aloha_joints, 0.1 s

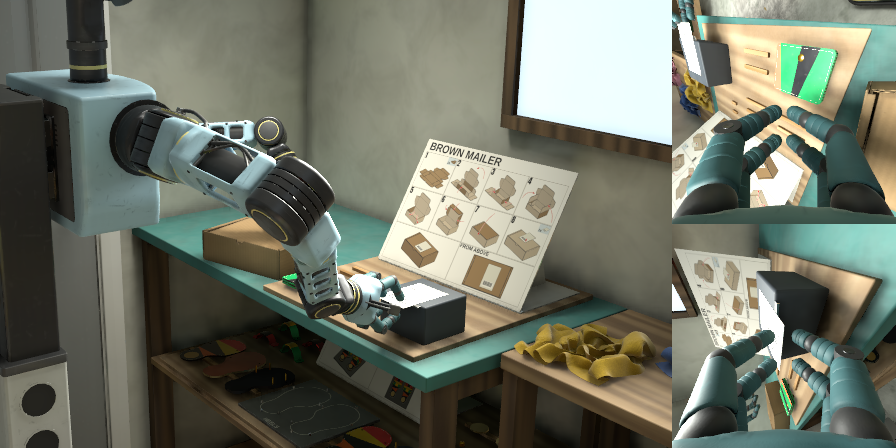R joints 66 86 -117 121 -59 -33 -48, 467 -300 938, 89 27 -37, -36 -10 -93, 17, tips 18 -17 131, 19 16 130, -19 17 130, -19 -16 130. L joints 60 33 -63 80 88 -67 -44, 561 57 981, 10 -58 -81, -14 80 -59, 4, tips 18 10 131, 19 -10 131, -19 -10 131, -19 10 131. Torso joints 772. Base. Camera -592 -1514 1561, 59 76 -28, 79 -61 2
[1.050, 0.573, -1.103, 1.397, 1.535, -1.167, -0.765, 0.04, 0.018, 0.010, 0.131, 0.019, -0.010, 0.131, -0.019, -0.010, 0.131, -0.019, 0.010, 0.131, 1.151, 1.502, -2.044, 2.116, -1.038, -0.575, -0.831, 0.15, 0.018, -0.017, 0.131, 0.019, 0.016, 0.130, -0.019, 0.017, 0.130, -0.019, -0.016, 0.130, 0.772, 0.000, 0.000, 0.000]

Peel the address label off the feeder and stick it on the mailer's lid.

[1.049, 0.575, -1.103, 1.402, 1.535, -1.167, -0.763, 0.04, 0.018, 0.010, 0.131, 0.019, -0.009, 0.131, -0.019, -0.011, 0.131, -0.019, 0.011, 0.131, 1.149, 1.445, -2.034, 2.072, -1.043, -0.603, -0.811, 0.16, 0.019, -0.017, 0.131, 0.019, 0.017, 0.131, -0.019, 0.017, 0.131, -0.019, -0.017, 0.131, 0.772, 0.000, 0.000, -0.001]
